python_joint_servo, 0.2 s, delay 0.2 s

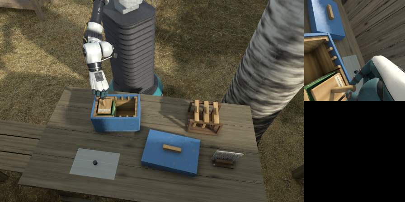R joints 40 40 79 24 -84 -4, 550 -560 221, -5 -21 -98, 98 -18 -1, 3, tips 15 32 124, 16 56 126, 7 45 63, -10 42 56, -22 41 51. Torso joints 363. Base. Camera 1196 -783 1037, -46 39 -80, 63 77 1
arm.servo_j([0.702, 0.706, 1.386, 0.425, -1.458, -0.071])
arm.gripper.move(0.003)
arm.move_thumb(0.015, 0.032, 0.124)
arm.move_index(0.016, 0.056, 0.126)
arm.move_middle(0.007, 0.045, 0.063)
arm.move_ring(-0.010, 0.042, 0.056)
arm.move_little(-0.022, 0.041, 0.051)
torso.move(0.363)
base.move(0.000, 0.000, 0.000)

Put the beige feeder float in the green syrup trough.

arm.servo_j([0.649, 0.693, 1.371, 0.405, -1.390, -0.053])
arm.gripper.move(0.000)
arm.move_thumb(0.016, 0.044, 0.121)
arm.move_index(0.018, 0.044, 0.122)
arm.move_little(-0.021, 0.041, 0.051)
